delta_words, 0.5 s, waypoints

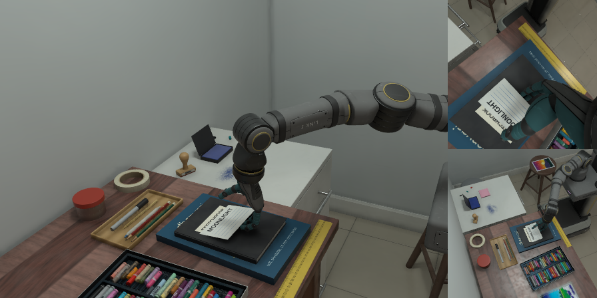R -12 565 804, -61 70 37, 59 72 -37, 71, tips 13 -2 105, 18 81 105, 4 81 105. Camera 1390, -3 45 89, 100 6 0

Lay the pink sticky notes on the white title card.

R right 23 up 25 near 14 tipaway 0t500500500i500500500m500500500
